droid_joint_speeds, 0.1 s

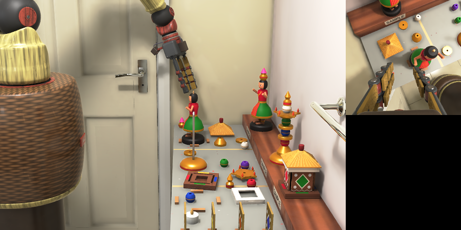R joints -46 8 66 63 -31 39 91, 522 382 192, 33 -13 -94, -35 -93 0, 44. Torso joints 254. Camera 517 -1379 591, -3 96 -28, 100 3 -1

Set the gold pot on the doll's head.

[-0.06, 0.06, 0.06, 0.03, -0.15, -0.36, -0.39, 0.67, 0.000]
